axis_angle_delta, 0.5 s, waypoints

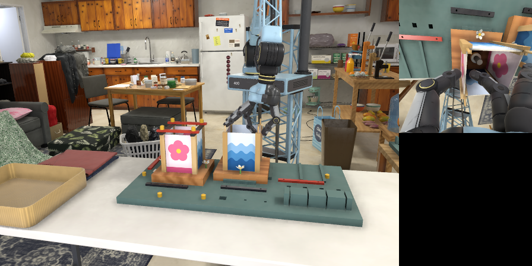R 587 341 203, 4 -11 -99, 47 -88 12, 17, tips 0 -21 176, 30 122 159, 0 19 178, -30 123 158. Base. Camera 1642 988 542, -71 -64 -27, -66 75 -3

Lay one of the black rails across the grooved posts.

position: 0.0 0.0 0.5; gripper: 1.7; thumb: 0.0 -0.1 0.0; index: 0.0 0.3 -0.3; middle: 0.0 0.1 -0.1; ring: 0.0 0.1 -0.1
base: 0.0 0.0 0.0
